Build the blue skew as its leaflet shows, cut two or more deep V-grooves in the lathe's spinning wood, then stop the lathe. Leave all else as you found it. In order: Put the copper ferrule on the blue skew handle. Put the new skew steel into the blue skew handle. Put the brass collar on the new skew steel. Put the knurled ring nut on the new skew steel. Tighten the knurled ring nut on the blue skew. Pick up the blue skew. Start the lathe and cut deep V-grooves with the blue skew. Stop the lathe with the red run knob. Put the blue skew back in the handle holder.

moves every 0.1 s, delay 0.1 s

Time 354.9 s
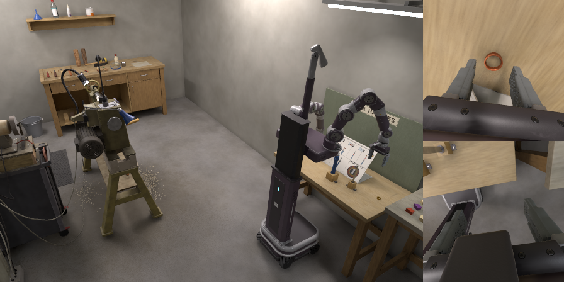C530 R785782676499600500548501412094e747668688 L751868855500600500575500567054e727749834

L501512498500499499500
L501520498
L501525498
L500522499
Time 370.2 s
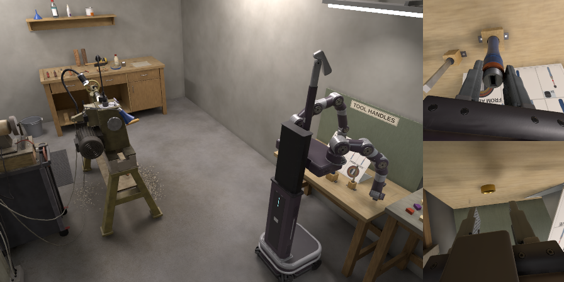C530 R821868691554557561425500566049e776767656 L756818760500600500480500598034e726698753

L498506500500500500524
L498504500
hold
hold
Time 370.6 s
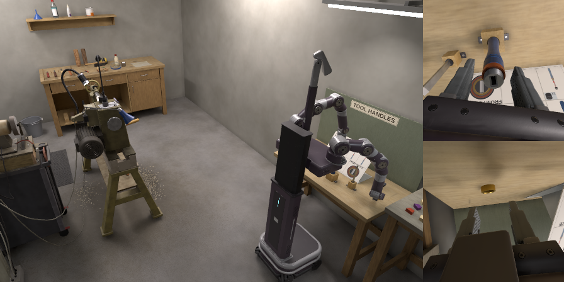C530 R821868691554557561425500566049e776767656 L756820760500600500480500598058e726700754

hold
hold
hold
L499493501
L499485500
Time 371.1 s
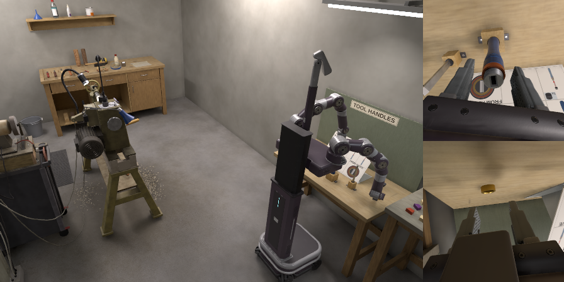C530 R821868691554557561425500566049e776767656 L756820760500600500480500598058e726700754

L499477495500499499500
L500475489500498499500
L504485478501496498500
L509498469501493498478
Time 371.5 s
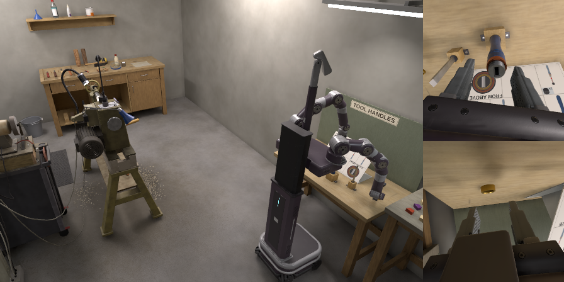C530 R821868691554557561425500566049e776767656 L757812758501600500478500598058e723693751

L517509463501491497500
L525516462501490496500
L533519465501490496500
L538517471500491496500
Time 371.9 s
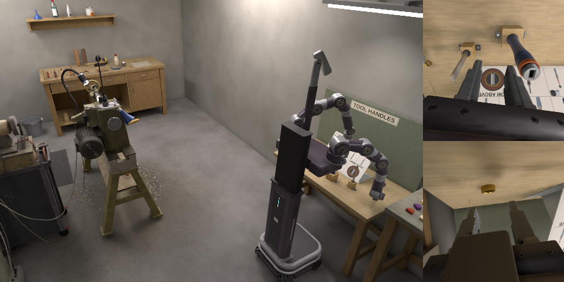C530 R821868691554557561425500567049e776767656 L764815743505600503467499594036e726697741

L541515477500492496500
L540513483500493496500
L532509489500495497500
L521506494500497498500
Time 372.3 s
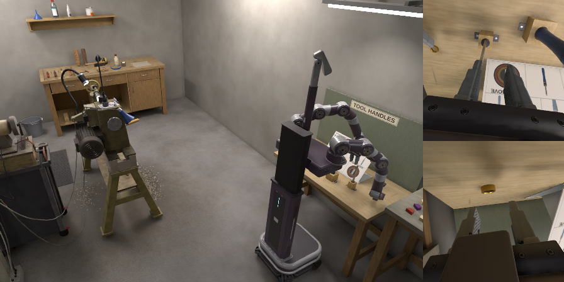C530 R821868691554557561425500567049e776767656 L781821733509600505455499589036e733709733

L510502498500498498500
hold
L499499501
hold
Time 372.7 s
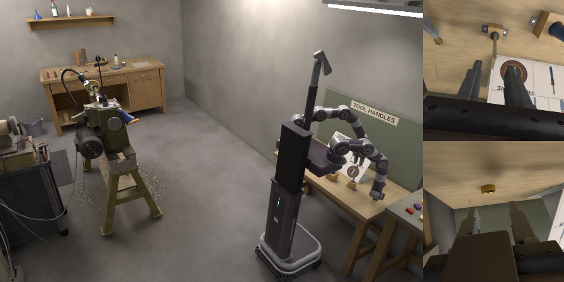C530 R821868691554557561425500566049e776767656 L787823731510599506452500588036e735714732

L499501501
L499506501
L499514501
L500524501
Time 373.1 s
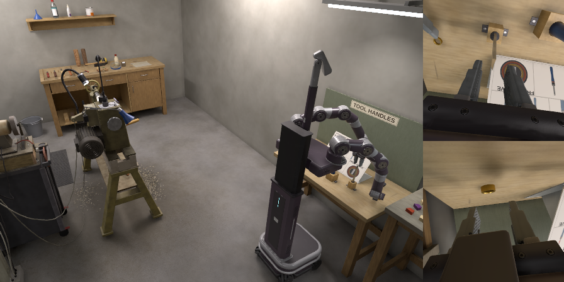C530 R821868691554557561425500566049e776767656 L787824731510599505452500588036e735715732

L500532501
L500531502
L500528502
L499519501
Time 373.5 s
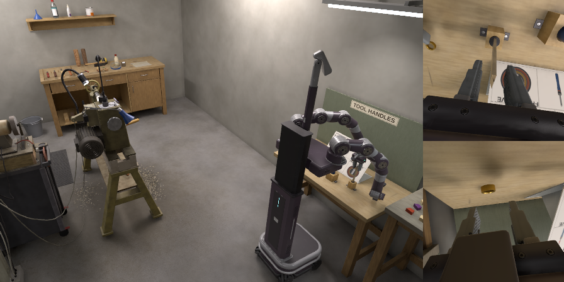C530 R821868691554557561425500567049e776767656 L788837732510599505452500588036e738726732

L499510500
L499503500
hold
hold
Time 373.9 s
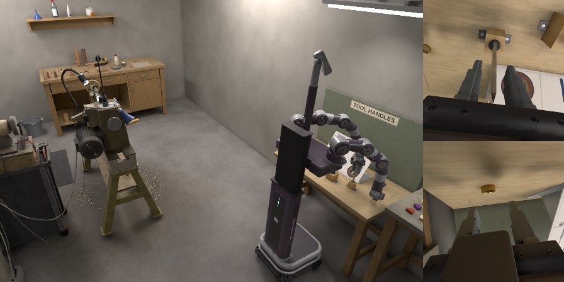C530 R821868691554557561425500566049e776767656 L788843732510599505452500588036e738731732

hold
L499499500500500500464
hold
hold
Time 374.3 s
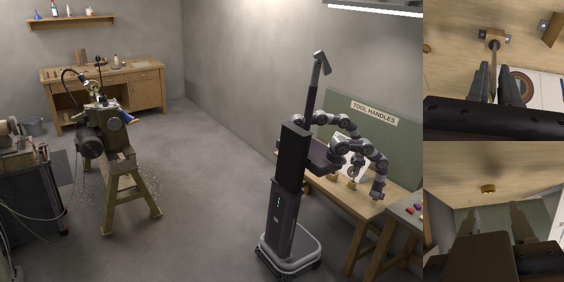C530 R821868691554557561425500566049e776767656 L788843732510599505452500588010e738731732

hold
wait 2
L498496501
L498490501
L499480500
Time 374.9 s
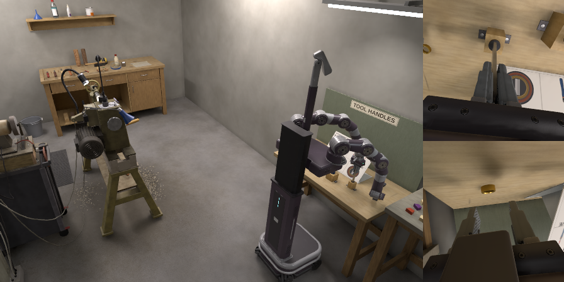C530 R821868691554557561425500566049e776767656 L788842732510599505452500588010e738731732

L498470500
L496462503
L492457507
L488454511
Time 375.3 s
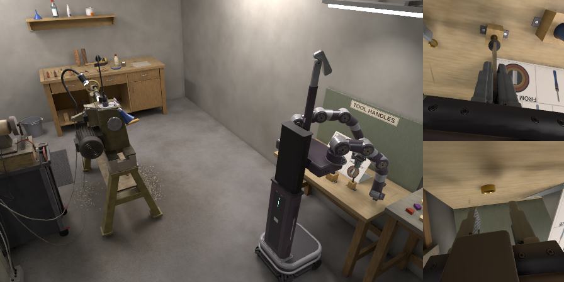C530 R821868691554557561425500566049e776767656 L787829732511599505452500588010e736720733

L484453514
L482452517
L481453518
L480453518
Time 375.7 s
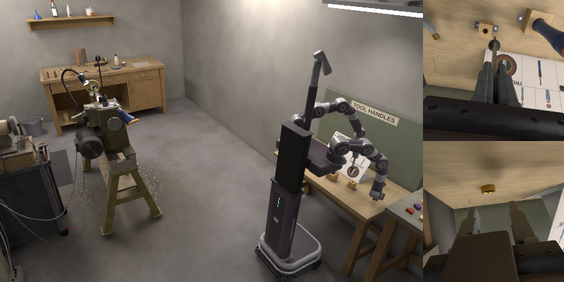C530 R821868691554557561425500566049e776767656 L781809739511599505452501588010e730702736

L480453519
L480453519
L480453519
L479457520
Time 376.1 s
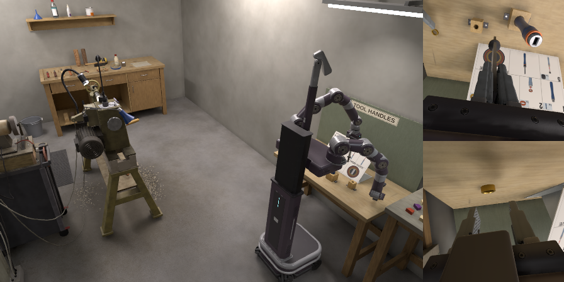C530 R821868691554557561425500566049e776767656 L773790746511599505452501588010e718686741

L477465522
L475476523
L474487524
L477496522
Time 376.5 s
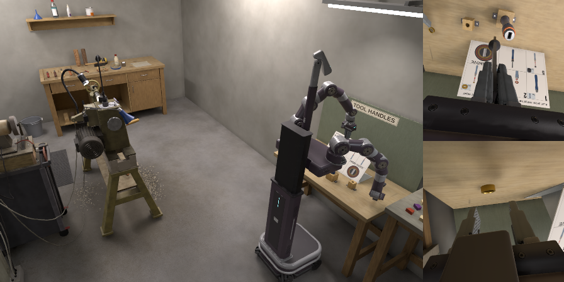C530 R821868691554557561425500566049e776767656 L763777755511599505452501588010e706675745

L483499517
L489500510
hold
hold
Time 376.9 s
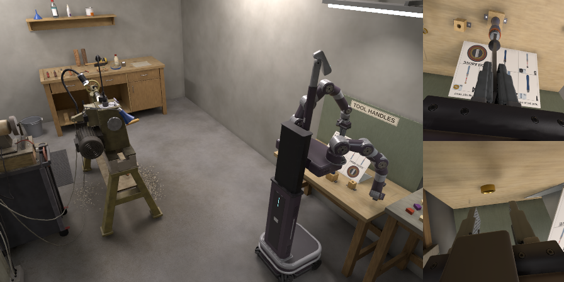C530 R821868691554557561425500566049e776767656 L757777761510599505452500588010e702672748

hold
L498500500
L498502500
L498503500
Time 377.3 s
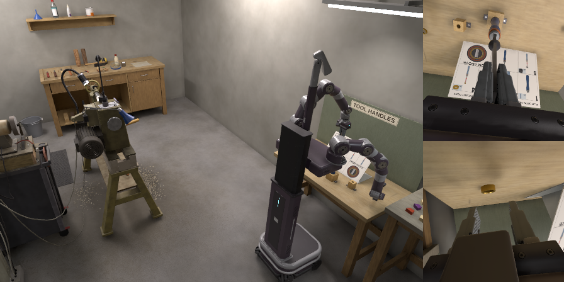C530 R821868691554557561425500566049e776767656 L757778761510599506452500588010e702672748

L498504500
L498506500
L498508500
L498509500
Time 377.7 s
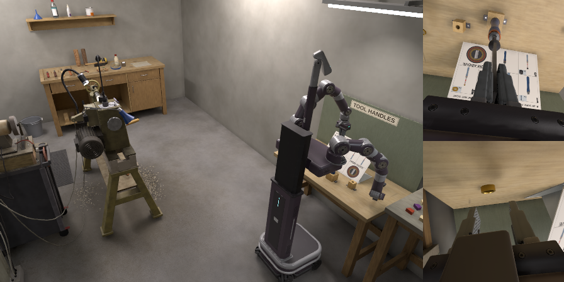C530 R821868691554557561425500566049e776767656 L757780761510599506452500588010e703673748

L498511500
L499514500
L499515501
L498514501
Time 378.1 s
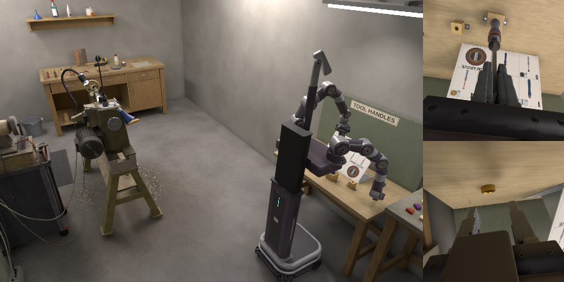C530 R821868691554557561425500566049e776767656 L757786761510599505452500588010e706676749

L498512500
L499508500
L499504500
L498501501
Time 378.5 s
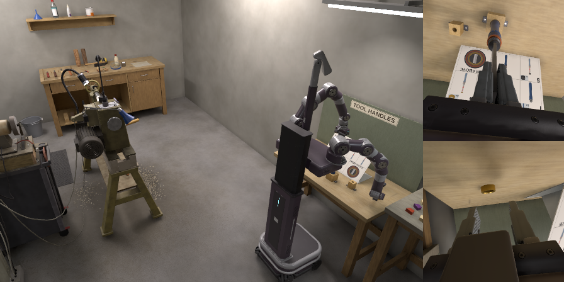C530 R821868691554557561425500566049e776767656 L757791761510599505452500588010e709679749

L498501501
hold
hold
R502503503 L499501500500500499530
R506507505 L498501500
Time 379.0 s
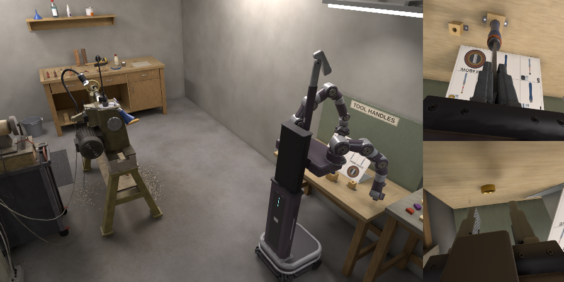C530 R821868691554557561425500566049e776767656 L757791761510599505452500588010e710679749

R510513508 L493500498
R514515511 L486498495
R512516512 L474497493
R509513511 L465496495e484487497
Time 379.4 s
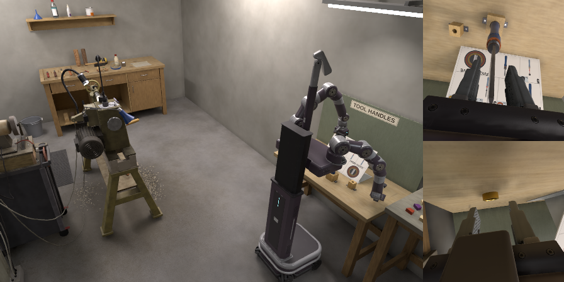C530 R825873695554557562425500566049e774774659 L755792760511599505452500588040e708678749

R505508508 L460499501499497501500e485489502
R502505504 L460504509498493503500e489494508
R500502502 L467512516495485505500e498502516
R500501501499500500460 L475518519492478506500e507510522
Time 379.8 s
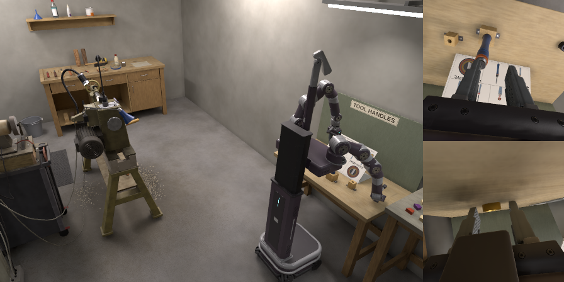C530 R828877698554557562425500566049e771780661 L739791759510599505448501586040e701673749

R500501501499500500460 L481522521491473507500e512514527
R500501501499500500460 L484523521490471507500
R500501501499500500490 L486523519490470506500
R499500500500500500490 L486522518490470504500
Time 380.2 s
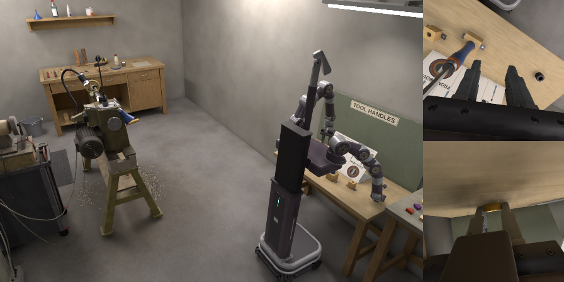C530 R829877698554557562425500566026e771780661 L731800768501600493420505560040e705679760

R499495501500500500490 L487522518490470503500
R498486502 L488521518490471503500
R493473506500498500500 L488521518490471502500
R485463511500495500500 L488521518490470501500
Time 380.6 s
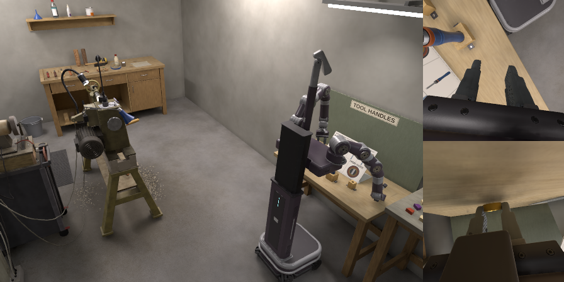C530 R828875698554558561425500566026e773777662 L726810775501597478402506519040e706688775

R477457517500492500500 L488521519490469500500
R472455521500490500500 L489521519490470499500
R469454523501489500500 L490521519490470498500
R468454524501489500500 L491521520491469497510
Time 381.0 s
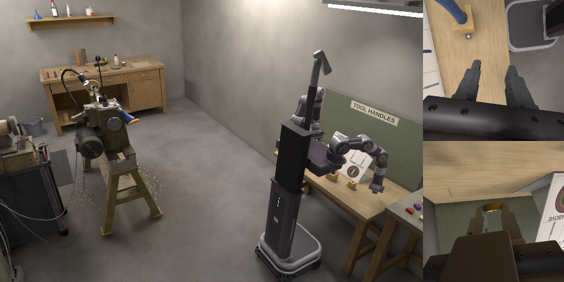C530 R820859705548558565419501559026e778757665 L721820783513593465404504474040e701699789

R468454525501489500500e495456514 L491520521491470497500e487515514
R467454524501488500500e489456513 L491521522492470496515
R467454524501488500500e486457513 L490522523492469494500
R467454524501488501500 L489522523493469494500
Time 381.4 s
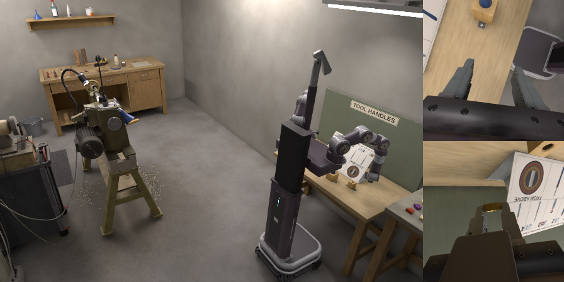C530 R807840714538558572411501546026e777738671 L718829792533587463425501434060e691711800

R467455524501489501500 L490522524494469494500
R468456523501489500500 L490523525495469493500
R468455523501488500500 L489523527496469493500
R467454523501488501500 L488524528497469493500
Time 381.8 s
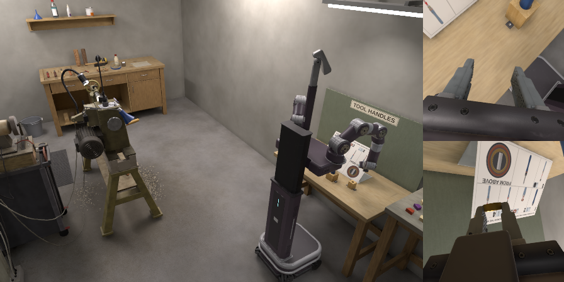C530 R794821725527558577405501532026e770719677 L713839802556579475463498407060e678725808

R467455523500489501500 L487525529498469492500
R468454523500489500500 L486526530500469491500
R468454522501488500500 L485527533502469491500e478540503
R468455521501488501500 L484528534504470492500
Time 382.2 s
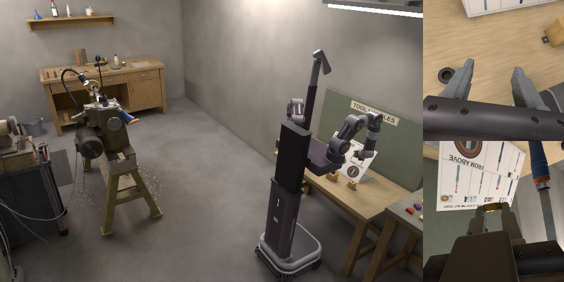C530 R780802734514558580402501517026e760701682 L708850815571571501507495400060e666740809

R471459520501490501500 L485526530505473493500
R474463517501491500500 L486522526506477494500
R475464516501491500500 L488518522506481495500
R474462517501490501500 L491513517505485496500
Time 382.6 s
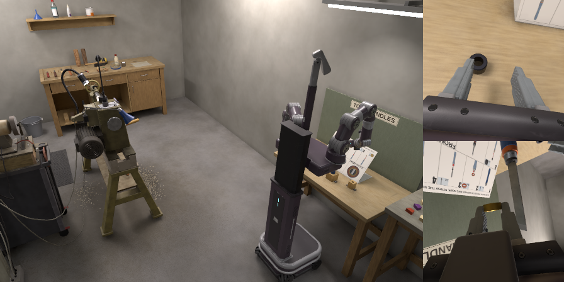C530 R768785743503558581400501503026e749686684 L702862828571562533544497410060e660757808

R474464516500491501500 L494507510504490497500
R480472512500493500500 L497503504
R487482508501495500500e490492499 Le502502490
R494491503e493498498
